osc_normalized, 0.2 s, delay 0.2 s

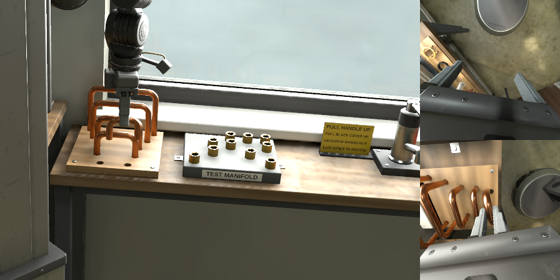R 215 -542 868, 0 0 -100, -81 59 0, 14. L 313 -50 1047, 0 0 -100, 0 100 0, 110. Camera -808 352 1445, 59 -69 -41, -73 -68 9

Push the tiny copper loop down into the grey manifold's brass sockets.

[-0.155, -0.231, -0.024, 0.003, 0.004, 0.191, 1.00, 0.000, 0.000, 0.000, 0.000, 0.000, 0.000, -1.00]
